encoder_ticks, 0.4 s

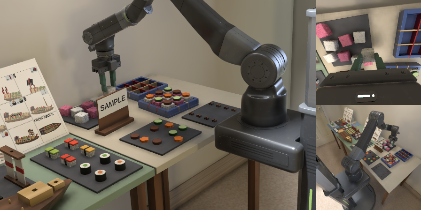R joints -12 61 55 0 64 13, 715 77 94, 0 0 -100, -2 -100 0, 37. Torso joints 491. Base. Camera -763 1358 800, 64 -67 -38, -74 -67 -6
1909,2745,2672,2049,2773,2200,37,491,0,0,2048

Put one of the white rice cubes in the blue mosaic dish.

2011,2720,2715,2051,2754,2119,35,491,0,0,2048
